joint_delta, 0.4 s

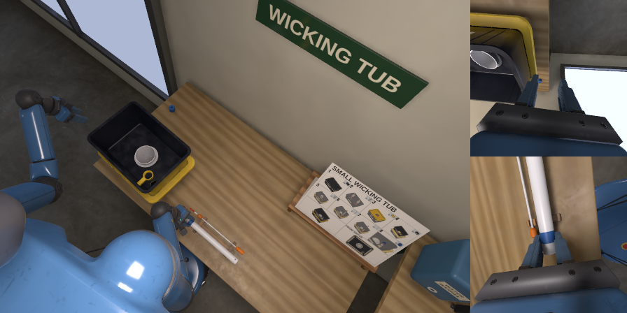R joints -34 -17 96 -23 -88 -26, 300 -171 757, 10 -40 -91, -87 41 -27, 26. L joints 27 20 99 23 -105 -53, 564 367 1004, 35 -24 -91, 57 82 0, 40. Torso joints 750. Base. Camera 104 -353 2045, 40 4 -91, 24 -97 6

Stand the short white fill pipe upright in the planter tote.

R606467711608470348484 L500500499500500500500 B500500500
